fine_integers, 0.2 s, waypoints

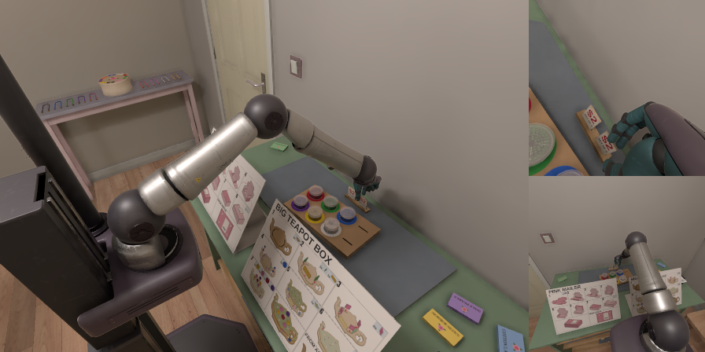R 748 -10 108, 3 1 -100, 88 48 4, 20, tips 15 29 124, 24 64 126, 6 65 125, -10 41 66, -22 39 59. Base. Camera 113 -509 816, 36 70 -62, 86 -50 -7
74836,-1041,10768,15972,26811,450,2031,1486,2916,12421,2358,6441,12553,613,6454,12516,-971,4056,6558,-2156,3877,5943,0,0,0

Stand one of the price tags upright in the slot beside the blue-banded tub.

77387,-519,10393,20384,23463,520,1970,1481,2918,12422,2357,6448,12551,608,6390,12514,-973,4059,6574,-2094,3957,5801,30,29,-3
